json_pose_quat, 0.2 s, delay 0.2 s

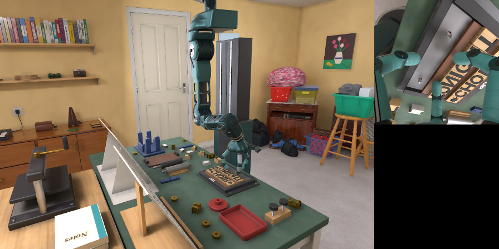R 59 263 34, 12 2 -99, 99 5 12, 60, tips 0 -37 144, 33 19 144, -34 20 146. Base. Camera 695 1041 526, -43 -86 -26, -89 45 -3
{"arm": {"position": [0.059, 0.263, 0.034], "rotation": [0.036, 0.688, 0.723, 0.050], "gripper": 0.060, "thumb": [0.000, -0.037, 0.144], "index": [0.033, 0.019, 0.144], "middle": [-0.034, 0.020, 0.146]}, "base": [0.000, 0.000, 0.000]}

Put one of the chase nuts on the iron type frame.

{"arm": {"position": [0.059, 0.263, 0.066], "rotation": [0.035, 0.688, 0.723, 0.050], "thumb": [0.000, -0.038, 0.144], "middle": [-0.034, 0.020, 0.145]}}
